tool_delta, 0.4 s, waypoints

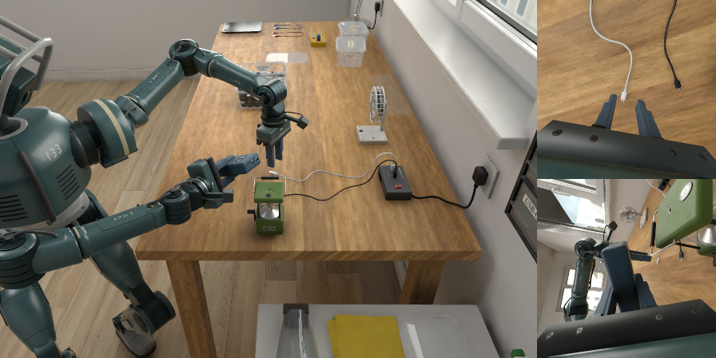R -111 609 867, 51 11 85, 29 91 -29, 30. L -4 703 1031, 1 100 -2, -53 -1 -85, 34. Camera 761, -2 60 80, 100 3 0

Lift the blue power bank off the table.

R504501505496502506470 L497500502500500500500
